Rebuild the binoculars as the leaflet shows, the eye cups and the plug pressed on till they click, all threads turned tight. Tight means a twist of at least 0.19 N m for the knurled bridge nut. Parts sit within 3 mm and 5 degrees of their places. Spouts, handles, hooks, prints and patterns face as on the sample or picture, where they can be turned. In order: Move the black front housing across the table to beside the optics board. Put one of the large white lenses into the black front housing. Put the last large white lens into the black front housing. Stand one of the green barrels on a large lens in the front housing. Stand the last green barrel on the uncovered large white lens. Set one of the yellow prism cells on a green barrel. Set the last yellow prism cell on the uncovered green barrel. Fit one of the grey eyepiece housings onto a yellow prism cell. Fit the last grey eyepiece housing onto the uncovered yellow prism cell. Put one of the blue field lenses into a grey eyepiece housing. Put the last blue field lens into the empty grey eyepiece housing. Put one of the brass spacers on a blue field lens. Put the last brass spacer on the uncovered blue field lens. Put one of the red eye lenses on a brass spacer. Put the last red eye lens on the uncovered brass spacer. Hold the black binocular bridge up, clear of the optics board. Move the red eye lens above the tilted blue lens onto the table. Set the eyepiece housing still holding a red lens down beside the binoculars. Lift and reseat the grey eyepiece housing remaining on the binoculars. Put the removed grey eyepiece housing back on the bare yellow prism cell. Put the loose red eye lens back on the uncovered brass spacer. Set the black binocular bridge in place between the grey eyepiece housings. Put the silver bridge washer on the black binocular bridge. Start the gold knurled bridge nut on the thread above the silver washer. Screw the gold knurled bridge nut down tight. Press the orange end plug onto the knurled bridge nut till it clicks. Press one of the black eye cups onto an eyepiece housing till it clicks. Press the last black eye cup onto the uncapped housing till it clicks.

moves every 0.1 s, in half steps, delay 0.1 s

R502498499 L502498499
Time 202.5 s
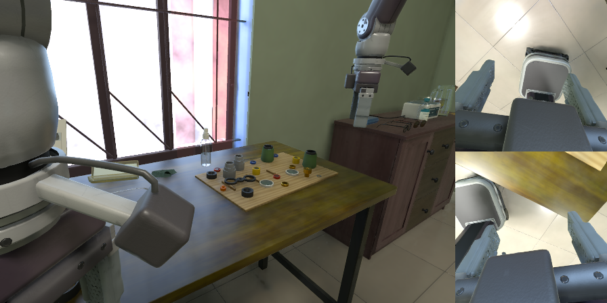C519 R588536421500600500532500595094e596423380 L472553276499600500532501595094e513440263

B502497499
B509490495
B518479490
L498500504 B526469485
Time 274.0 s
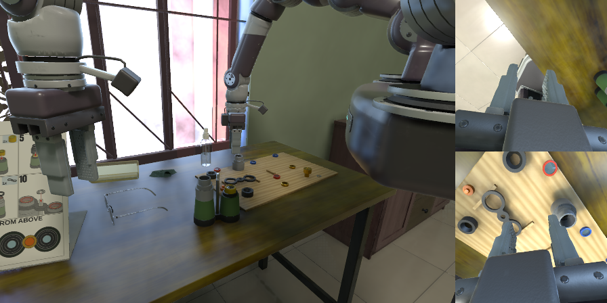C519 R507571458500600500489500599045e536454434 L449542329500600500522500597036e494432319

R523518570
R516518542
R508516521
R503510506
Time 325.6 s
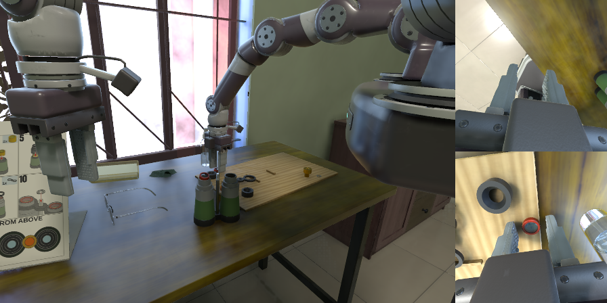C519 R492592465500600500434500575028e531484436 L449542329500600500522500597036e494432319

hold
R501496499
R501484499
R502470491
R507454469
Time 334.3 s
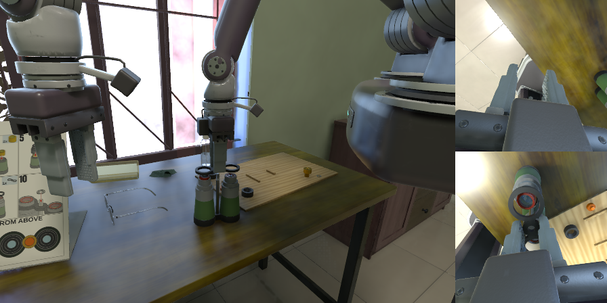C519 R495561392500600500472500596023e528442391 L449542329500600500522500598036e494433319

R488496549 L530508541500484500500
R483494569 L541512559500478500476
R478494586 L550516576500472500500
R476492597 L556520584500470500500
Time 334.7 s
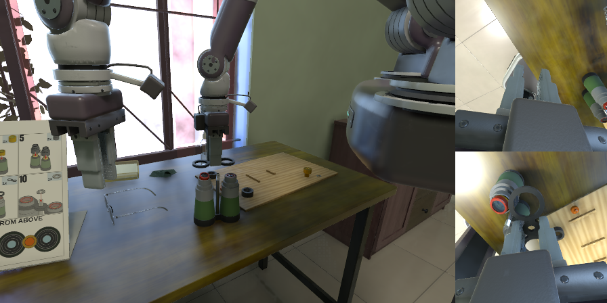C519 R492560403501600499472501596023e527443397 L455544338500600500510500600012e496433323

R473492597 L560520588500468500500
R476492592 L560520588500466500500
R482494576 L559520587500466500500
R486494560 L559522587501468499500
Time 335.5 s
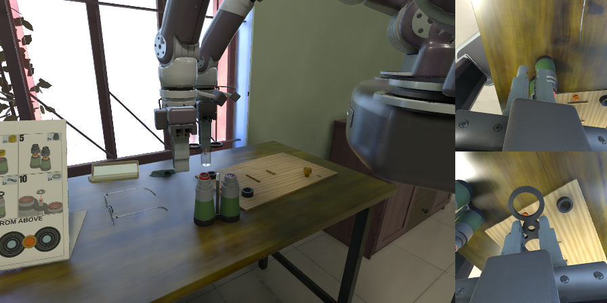C519 R484558431500600500472500596023e527449414 L478554375500600499463500593012e506438347

R501498499 L542516563501476501500
L535514548501482501500
L520514529501488499500
L509514514
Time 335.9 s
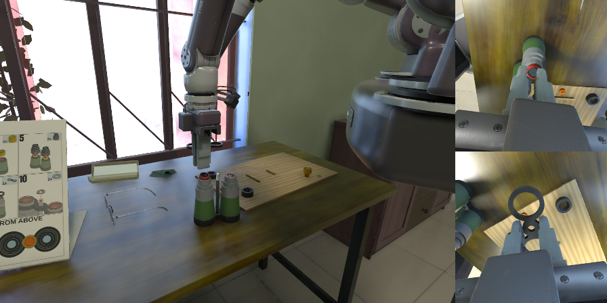C519 R484558431500600500472500596023e527449414 L486557387499600499449500586012e511443356

L503508503
hold
hold
hold
hold
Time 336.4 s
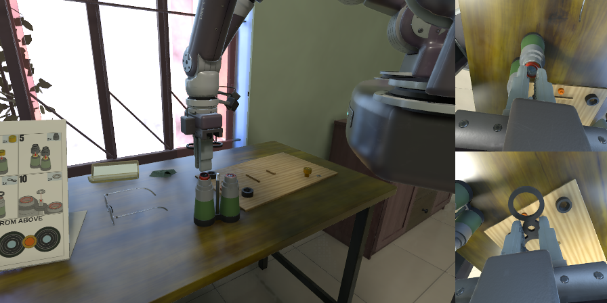C519 R484558431500600500472500596023e527449414 L487559388500600500448500585012e511445357

hold
R501498496
hold
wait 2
L504506501
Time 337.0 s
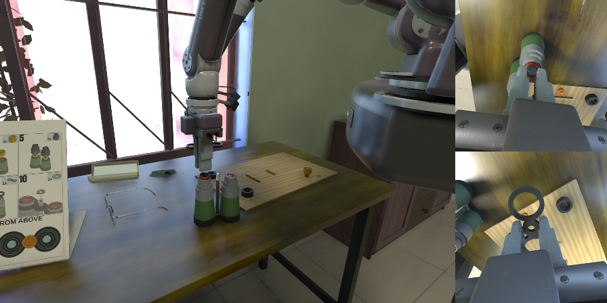C519 R484558430500600500472500596023e527449414 L487559388500600500448500585012e511445357

L504512504
L504516504
L502514504
L503512500
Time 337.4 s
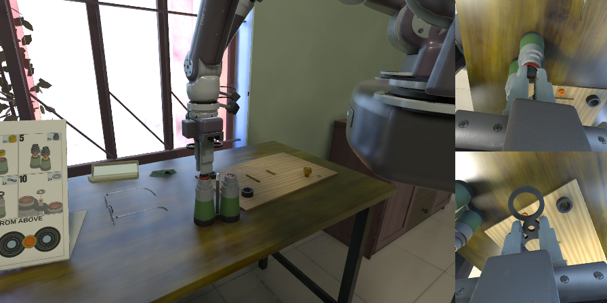C519 R484558430500600500472500596023e527449414 L487562389500600500448500585012e511446358

L501506499
L501504499
L501506499
hold
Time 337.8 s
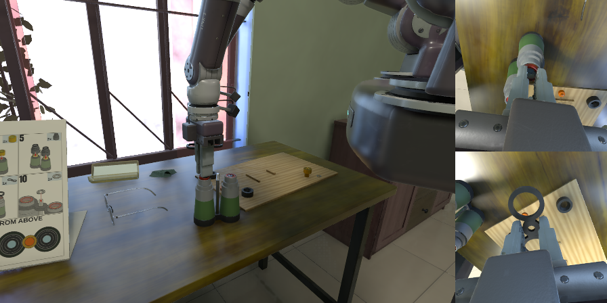C519 R484558430500600500472500596023e527449414 L487563390500600500448500585012e511448359

L503504497500500500500
hold
hold
L503506494
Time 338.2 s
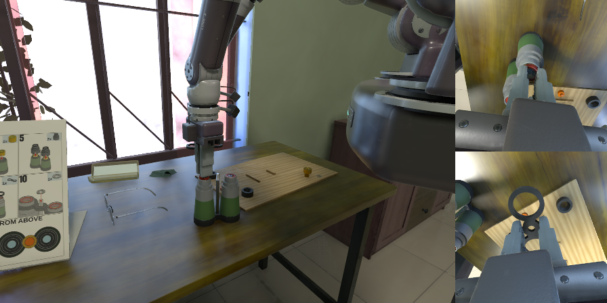C519 R484558430500600500472500596023e527449414 L487563390500600500448500585012e511448359

L503508494
L504510496
L504510496
hold
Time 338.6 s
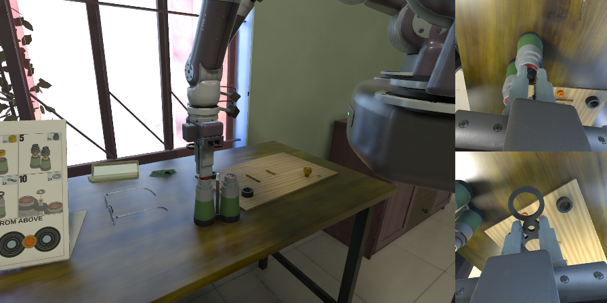C519 R484558430500600500472500596023e527449414 L487564390499600501448499585012e511448359

hold
hold
hold
hold
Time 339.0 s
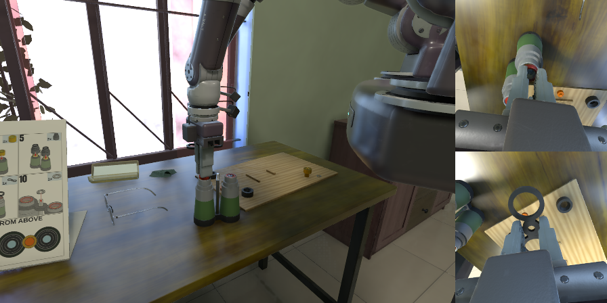C519 R484558430500600500472500596023e527449414 L487564390499600501448499585012e511448359

L504504493
L504498493
L503490494
L503482497499500499528
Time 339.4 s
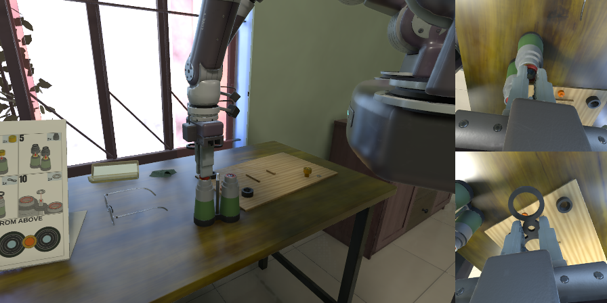C519 R484558430500600500472500596023e527449414 L487563390500600500448500585012e511448359

L501480499500500500500
L501482499
L503490497
L501494499
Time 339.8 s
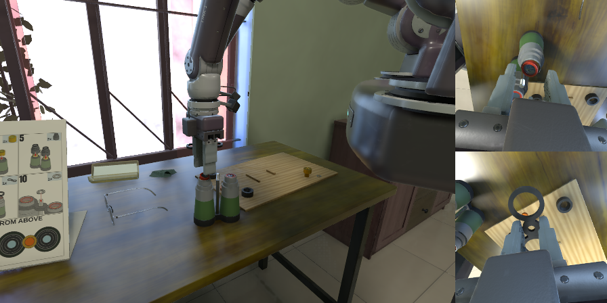C519 R484558430500600500472500596023e527449414 L487560390500600500448500585040e512446358

hold
hold
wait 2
L503500497506500505500
L501504496515500511500
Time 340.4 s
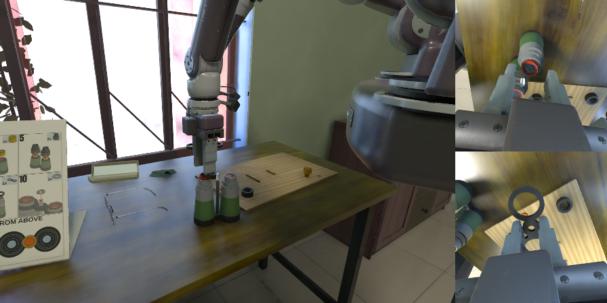C519 R484558430500600500472500596023e527449414 L487560390500600500448500585040e512445358

L503506494522500515500
L503508494525500517500
R501498499 L501510496518500513500
L501512499509500508500
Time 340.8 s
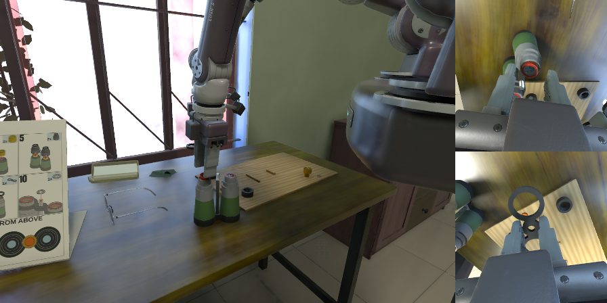C519 R484558430500600500472500596023e527449414 L487561389490599514449483584040e513443355

L500514500504500504500
L501512501
L500506500
hold
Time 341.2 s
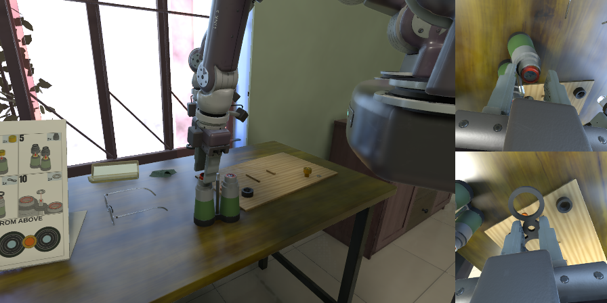C519 R484558430500600500472500596023e527449414 L487564389487597518449478583040e513445356

L501498499
L501498499500500500460
hold
hold
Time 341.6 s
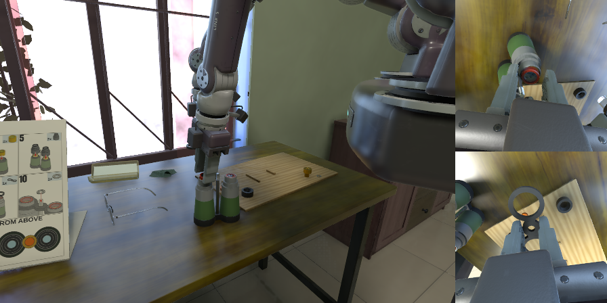C519 R484558430500600500472500596023e527449414 L487564389487597518449478583023e513445356

hold
hold
L503490497
L505480494
L507474490499502499500
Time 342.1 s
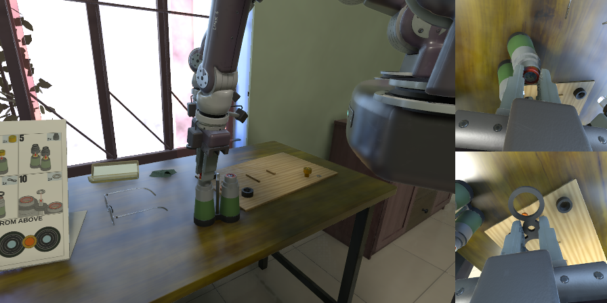C519 R484558430500600500472500596023e527449414 L487564389487597518449478583021e513445355

L509476481496504496500
L513486463490508493500
L517500445486512492500
L518524436484514491500
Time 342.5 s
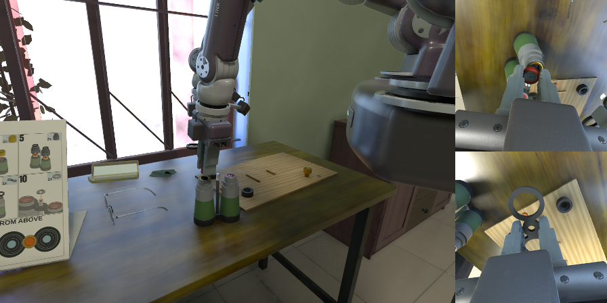C519 R484558430500600500472500596023e527449414 L489560385490598515452482586021e514440353

L518544436484514491500
L519564438484514491500
L517574445484514491500
L511578464
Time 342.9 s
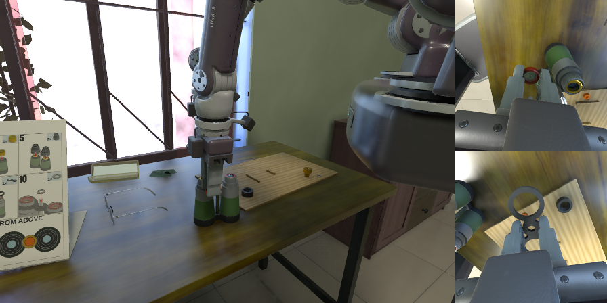C519 R484558430500600500472500596023e527449414 L492568372497600504460495591021e510445352

L505578483
L503572494
L503560497
L501540499
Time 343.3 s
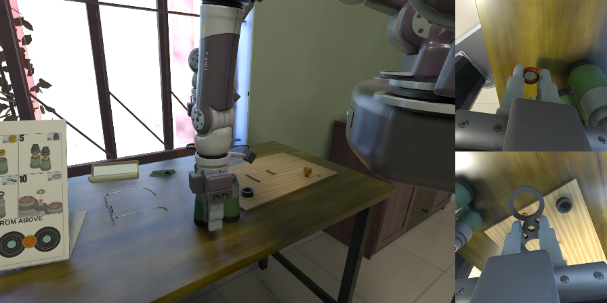C519 R484558430500600500472500596023e527449414 L494585367500600500463500593021e506460355

L500522500
L500508500
hold
L501498499
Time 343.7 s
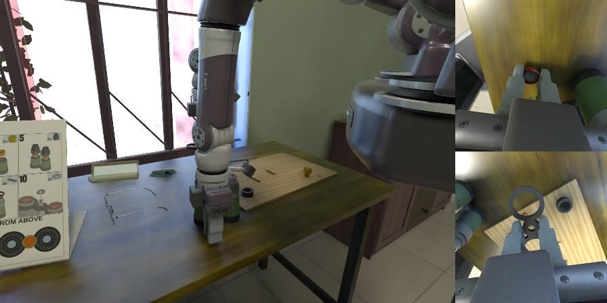C519 R484558430500600500472500596023e527449414 L494591368500600500463500593021e505465356

hold
L501500499
L501506499
L501512499
L501514499
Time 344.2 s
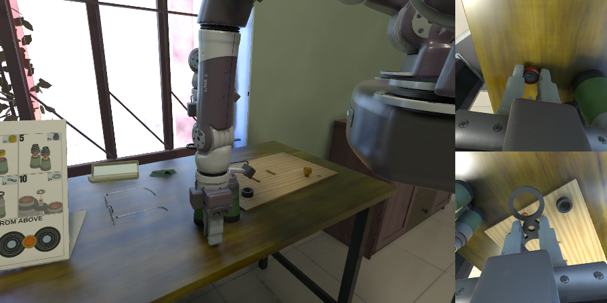C519 R484558430500600500472500596023e527449414 L494592367500600500463500593021e504466356

L500512500499500501516
hold
L503500500500500500500
hold
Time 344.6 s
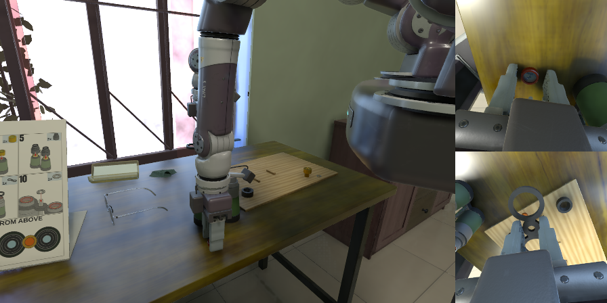C519 R484558430500600500472500596023e527449414 L494594368500600500463500593037e504469357

L501496499
L501486499
L501470499
L501444499
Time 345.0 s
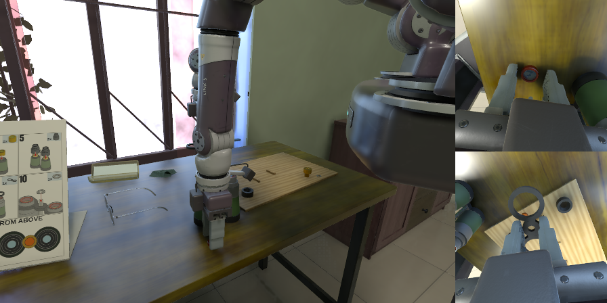C519 R484558430500600500472500596023e527449414 L494592368500600500463500593037e504468357

L501420501
L503404506500502500500
L508396515500504500500
L517404540499508499500
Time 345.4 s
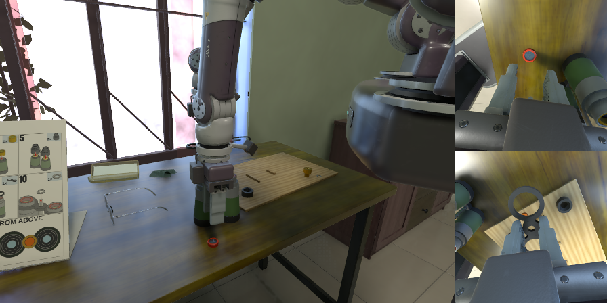C519 R484558430500600500472500596023e527449414 L494575368499600501464499593037e507453354

L524418566499512499500
L530440582499516499500
L532462589500518500508
L529486581500516500500
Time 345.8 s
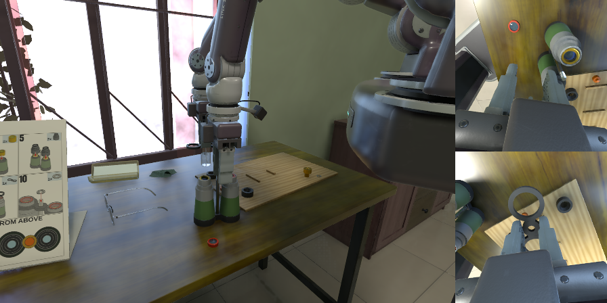C519 R484558430500600500472500596023e527449414 L499560382499600500473500596037e516441356

L523500564501512499500
L514510540501508499500
L508514518
L504510504
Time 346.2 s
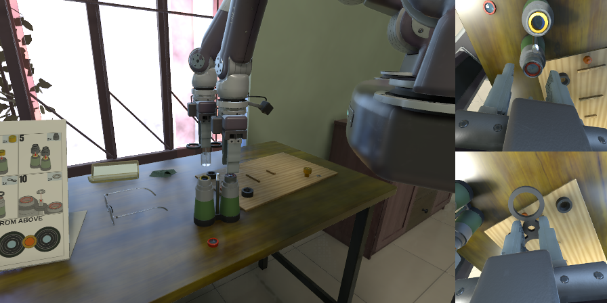C519 R484558430500600500472500596023e527449414 L502561394500600500480500598045e521444362

hold
hold
L501506499
L501516499
L501524499
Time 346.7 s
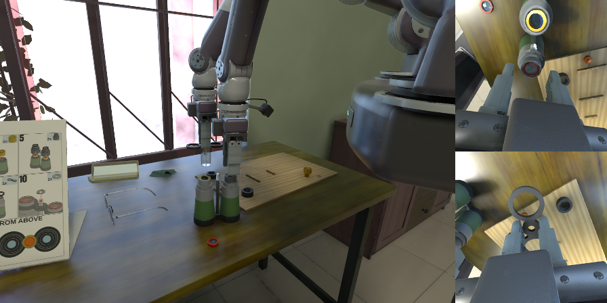C519 R484558430500600500472500596023e527449414 L503562394500600500480500598045e521445363

L501526499
L501520499
L501514499
hold
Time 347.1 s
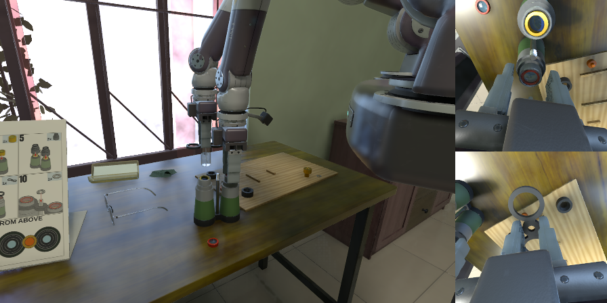C519 R484558430500600500472500596023e527449414 L503568394500600500480500598045e520449364

hold
L501498499500500500460
L501498499500500500460
L501498499500500500466
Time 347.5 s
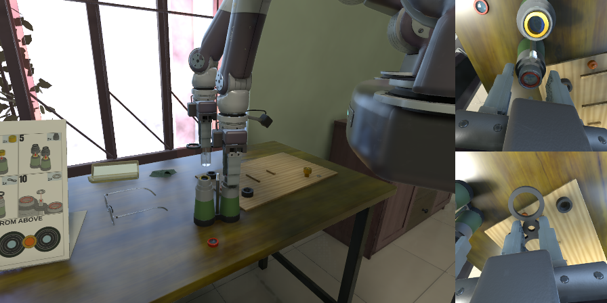C519 R484558430500600500472500596023e527449414 L503569394500600500480500598034e520450365

hold
L501496499
L501488499
L501478499
L501466496
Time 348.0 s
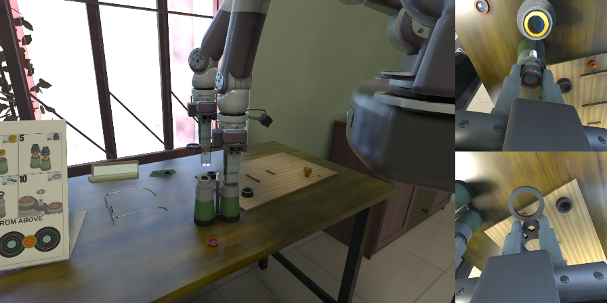C519 R484558430500600500472500596023e527449414 L503568394500600500480500598028e520450365

L502458491
L507464474
L515478454
L520490434
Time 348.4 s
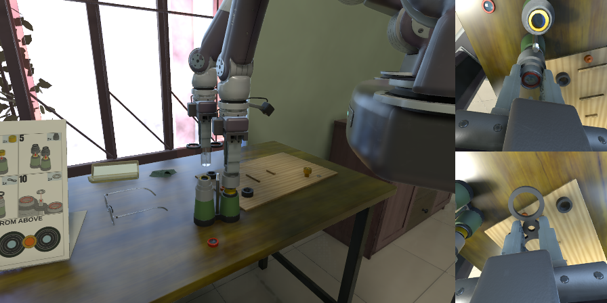C519 R484558430500600500472500596023e527449414 L503561392500600500480500598028e521443361

L522500428
L519524438
L512546460
L506566479
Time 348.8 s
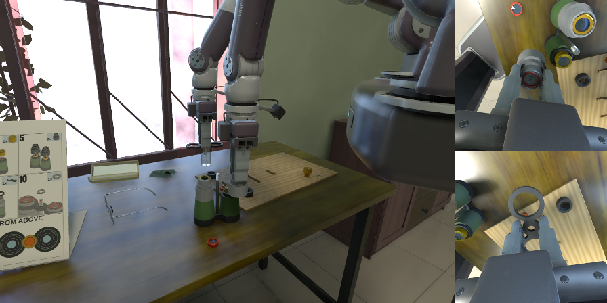C519 R484558430500600500472500596023e527449414 L507561379500600500480500598028e521440357

L503574494
L501568499
L501556499
L503538497
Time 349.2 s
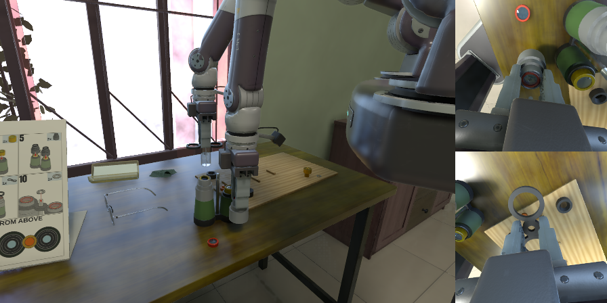C519 R484558430500600500472500596023e527449414 L508576377500600499480501598028e518452361

L503522497
L501508499
hold
hold
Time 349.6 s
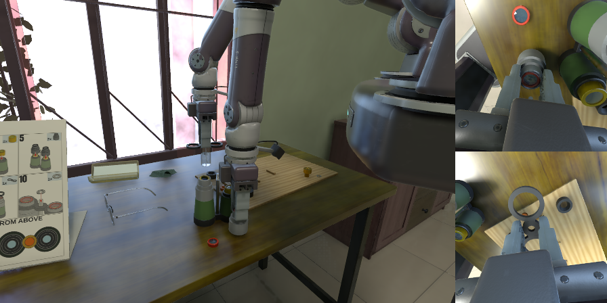C519 R484558430500600500472500596023e527449414 L508582377500600500480500598028e517457363

hold
L501506499
L501512499
L501514499
L500510500500500500515
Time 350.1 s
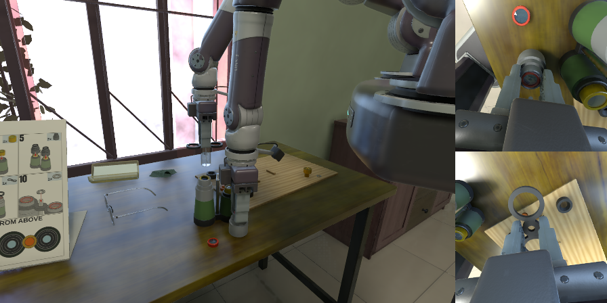C519 R484558430500600500472500596023e527449414 L508584377500600500480500598028e517459363

L500506500
hold
L501498499501500501500
L501496499
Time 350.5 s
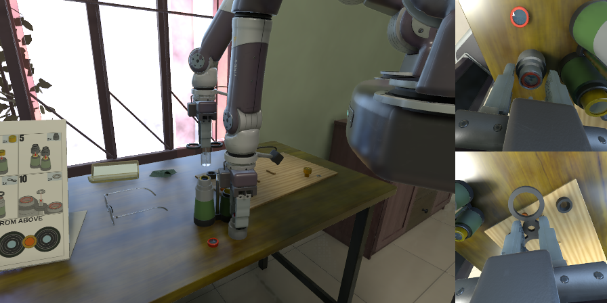C519 R484558430500600500472500596023e527449414 L508585377500600500480500598043e517460364

L501488499
L501474499
L501452499
L500432500
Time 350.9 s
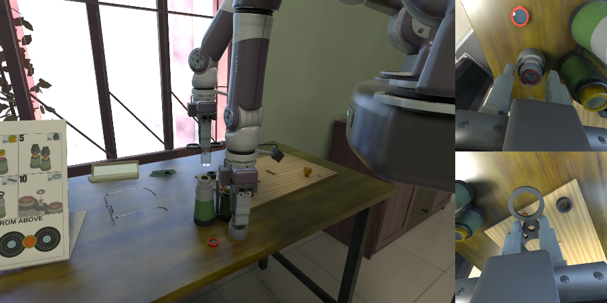C519 R484558430500600500472500596023e527449414 L508583377500600500480500598043e517458363

L493418505500496500500
L482414511499492499500
L464424521499488499500
L448442531499482499500
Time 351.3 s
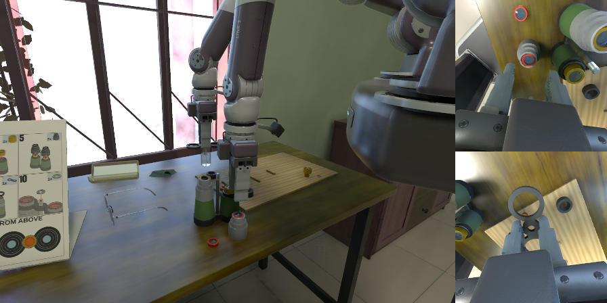C519 R484558430500600500472500596023e527449414 L506567378500600500478499597043e519444358

L437464540500476500500
L435484541500474500503
L443498535500478500500
L457504526500484500500
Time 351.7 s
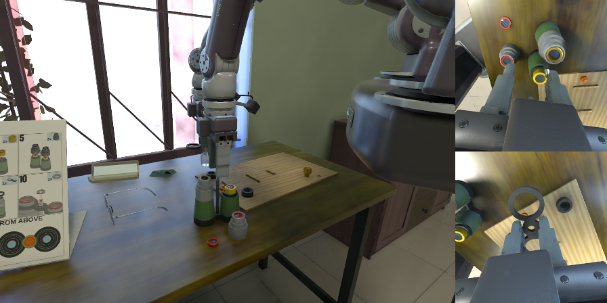C519 R484558430500600500472500596023e527449414 L494559386500600500463500593047e515442357

L475508515501490501500
L490512505
L497508500
hold
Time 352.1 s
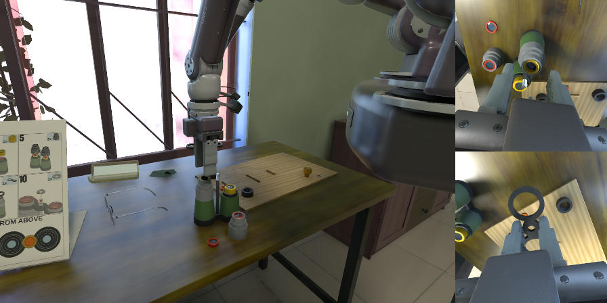C519 R484558430500600500472500596023e527449414 L487561390500600500455500589046e512446358

hold
hold
L501508499
L501516499
L503524497
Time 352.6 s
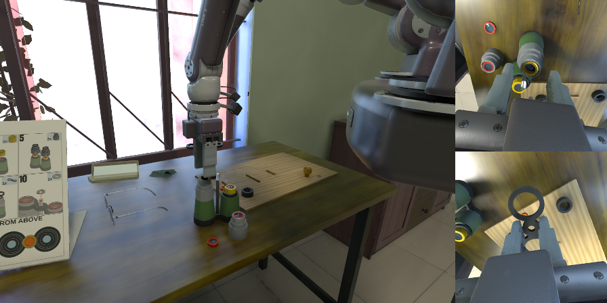C519 R484558430500600500472500596023e527449414 L487562390500600500455500589046e511447359

L501526499
L500522497
L500514497
hold
